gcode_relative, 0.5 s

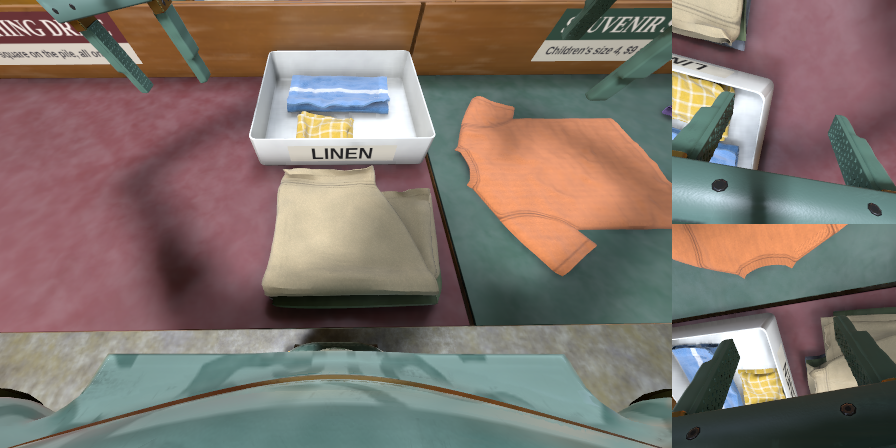R 476 -281 275, 19 0 -98, -98 -1 -19, 80. L 517 224 232, 0 -16 -99, 0 99 -16, 80. Base. Head 0 62. Camera 198 0 405, 47 0 -88, 0 -100 0

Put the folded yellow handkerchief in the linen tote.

M2
